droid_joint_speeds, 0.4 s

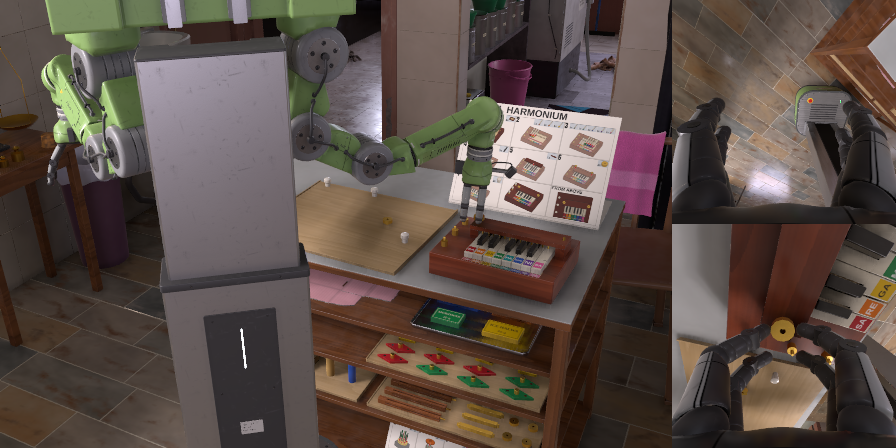R joints 76 -12 59 58 129 139 -106, 191 -584 896, 2 6 -100, -92 38 0, 28, tips 19 -22 146, 18 22 147, -18 22 146, -18 -22 146. L joints 25 -35 92 61 71 -161 136, 398 349 1011, 0 0 -100, 0 -100 0, 126, tips 18 74 147, 18 -74 147, -18 -74 147, -18 74 147. Torso joints 769. Base. Camera -1388 -15 1715, 88 -13 -45, -16 -99 -4

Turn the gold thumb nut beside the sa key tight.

[0.00, 0.03, -0.06, 0.05, 0.00, 0.02, 0.27, 0.94, 0.000, 0.013, -0.004, 0.000, -0.021, -0.007, 0.000, -0.019, -0.005, 0.000, 0.019, -0.005, 0.00, 0.00, 0.00, 0.00, 0.00, 0.00, 0.00, 0.00, 0.000, 0.000, 0.000, 0.000, 0.000, 0.000, 0.000, 0.000, 0.000, 0.000, 0.000, 0.000, 0.000, 0.000, 0.000, 0.000]
